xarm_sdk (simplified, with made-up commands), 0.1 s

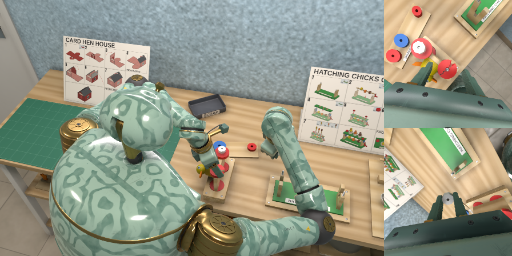R 530 -140 985, 34 7 -94, -94 6 -34, 25. L 393 6 929, 29 -21 -93, -59 -81 0, 72. Base. Camera -206 -477 1913, 50 49 -72, 66 -75 -5
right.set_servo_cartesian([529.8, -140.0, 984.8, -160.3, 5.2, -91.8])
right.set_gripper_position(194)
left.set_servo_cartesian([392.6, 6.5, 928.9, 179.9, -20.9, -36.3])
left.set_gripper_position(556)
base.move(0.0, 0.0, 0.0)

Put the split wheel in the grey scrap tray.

right.set_servo_cartesian([529.8, -140.3, 985.0, -160.3, 5.2, -91.8])
right.set_gripper_position(0)
left.set_servo_cartesian([393.7, 6.2, 915.1, 180.0, -21.0, -36.3])
base.move(-0.1, -0.2, 0.0)
